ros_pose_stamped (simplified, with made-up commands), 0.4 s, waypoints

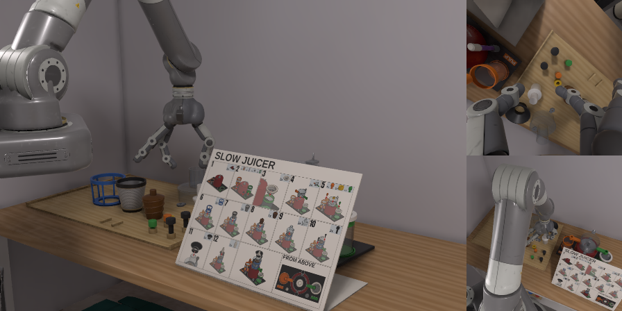R 441 300 205, -2 -4 -100, -92 38 0, 60, tips 0 -50 176, 30 124 157, 0 32 178, -30 124 157. Base. Camera 63 -1300 595, 30 93 -22, 95 -31 -2
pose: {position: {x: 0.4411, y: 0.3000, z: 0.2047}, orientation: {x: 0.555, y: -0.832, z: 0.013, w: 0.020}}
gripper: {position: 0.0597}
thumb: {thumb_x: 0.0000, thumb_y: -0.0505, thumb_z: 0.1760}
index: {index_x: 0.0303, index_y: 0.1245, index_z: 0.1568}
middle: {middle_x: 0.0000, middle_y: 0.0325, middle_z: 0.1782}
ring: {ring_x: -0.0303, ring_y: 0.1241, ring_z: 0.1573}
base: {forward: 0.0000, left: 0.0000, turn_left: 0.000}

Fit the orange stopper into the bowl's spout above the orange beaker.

pose: {position: {x: 0.3971, y: 0.3334, z: 0.1152}, orientation: {x: 0.611, y: -0.790, z: 0.034, w: 0.045}}
gripper: {position: 0.0463}
thumb: {thumb_x: 0.0000, thumb_y: -0.0426, thumb_z: 0.1761}
index: {index_x: 0.0303, index_y: 0.1246, index_z: 0.1567}
middle: {middle_x: 0.0000, middle_y: 0.0295, middle_z: 0.1782}
ring: {ring_x: -0.0303, ring_y: 0.1244, ring_z: 0.1570}
base: {forward: -0.0001, left: 0.0000, turn_left: 0.000}
